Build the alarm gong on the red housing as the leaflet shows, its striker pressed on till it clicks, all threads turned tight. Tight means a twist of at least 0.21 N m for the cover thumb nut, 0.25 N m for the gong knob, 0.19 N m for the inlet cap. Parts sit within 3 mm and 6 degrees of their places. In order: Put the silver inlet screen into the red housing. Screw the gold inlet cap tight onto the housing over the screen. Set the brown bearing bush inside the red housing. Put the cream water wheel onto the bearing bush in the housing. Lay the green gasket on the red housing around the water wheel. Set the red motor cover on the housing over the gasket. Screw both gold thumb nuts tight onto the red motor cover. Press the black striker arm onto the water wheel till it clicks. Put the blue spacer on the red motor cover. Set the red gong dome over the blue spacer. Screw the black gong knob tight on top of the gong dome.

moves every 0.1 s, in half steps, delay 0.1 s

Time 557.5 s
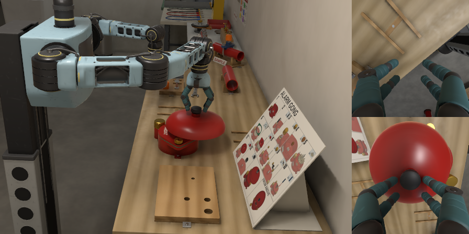C524 R522644593500600500400500503046t518469631i519531631m481531631r481470631e484590526 L479653675500600500429500430044t518530631i519470631m481471631r481530631e406597699

hold
hold
hold
hold
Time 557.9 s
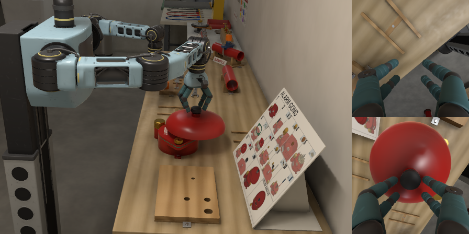C524 R520644593500600500406500467046t518469631i519531631m481531631r481470631e484590525 L479653675500600500429500430044t518530631i519470631m481471631r481530631e406597699

Rt500506500i500494500m500494500r500506500
Rt500512500i500488500m500488500r500512500
Rt500512500i500487500m500488500r500512500
Rt500509500i500491500m500488500r500511500
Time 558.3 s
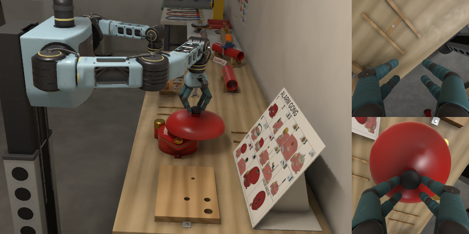C524 R520644593500600500406500467034t518476631i519525632m481524631r481477631e484590525 L479653675500600500429500430044t518530631i519470631m481471631r481530631e406597699

Rt500507497i500486495m500490496r500509496
Rt500516493i500473488m500480490r500519490
R497500497500506500500t500522490i500463481m500474484r500526485
R504498499502534499500i500465482m500480488r500520488
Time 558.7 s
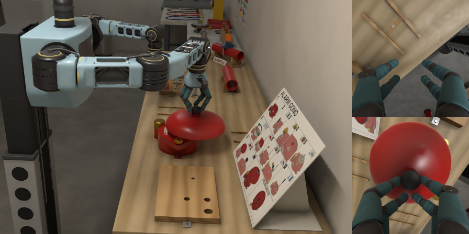C524 R520644593500600500406500467031t518477631i519524631m481507626r481492626e484590525 L479653675500600500429500430044t518530631i519470631m481471631r481530631e406597699

R508496500500566500500t501525490i500463481m500484491r500516491
R512496498500592500500e496498514
R513496496500604500500e500494513 Le502496499
R515496493500608500500
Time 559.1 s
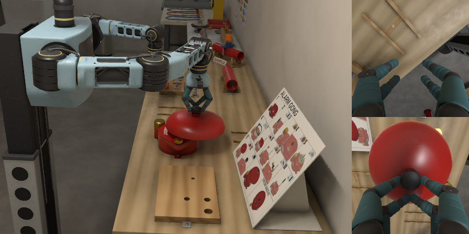C524 R522644593500600500400500501029t519478630i519523631m481505625r481494625e484591526 L479653675500600500429500430044t518530631i519470631m481471631r481530631e406597699

R514496492499608498500
R514496490499608498500
R511496486500608500500
R510496484500610500500
